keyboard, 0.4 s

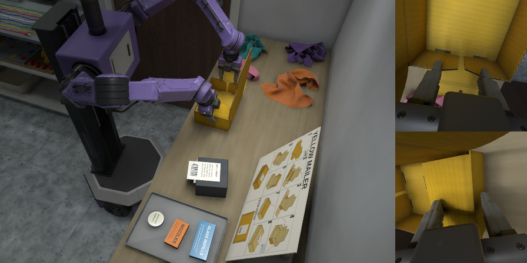R 78 887 854, 31 89 33, -24 41 -88, 60. L 150 883 1058, 1 100 0, -94 0 34, 58. Base. Camera 1766, 1 76 64, 100 -1 0

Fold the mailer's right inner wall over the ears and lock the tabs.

R> d11 f30 s4 k18 e5 l9 x1 L> x1
